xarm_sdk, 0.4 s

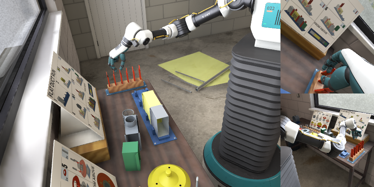R 475 -639 959, 3 -8 -100, 82 -57 7, 14, tips 15 32 124, 24 61 126, 6 61 125, -10 40 66, -21 40 59. Base. Camera 1207 197 1521, -60 -57 -56, -63 77 -10
arm.set_servo_cartesian([475.0, -639.3, 959.0, 176.1, 2.7, 55.1])
arm.set_gripper_position(121)
arm.move_thumb(15.5, 32.5, 124.1)
arm.move_index(23.8, 61.4, 126.0)
arm.move_middle(6.5, 61.0, 125.0)
arm.move_ring(-9.7, 39.9, 65.7)
arm.move_little(-21.1, 39.5, 59.3)
base.move(0.0, 0.0, 0.0)

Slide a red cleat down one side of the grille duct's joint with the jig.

arm.set_servo_cartesian([458.4, -703.7, 943.2, 174.9, -0.1, 54.6])
arm.set_gripper_position(126)
arm.move_thumb(15.4, 32.2, 124.2)
arm.move_index(23.8, 61.4, 124.9)
arm.move_middle(6.5, 62.2, 125.2)
arm.move_ring(-9.8, 40.0, 65.2)
arm.move_little(-20.8, 39.5, 59.4)
base.move(0.0, -0.1, 0.0)
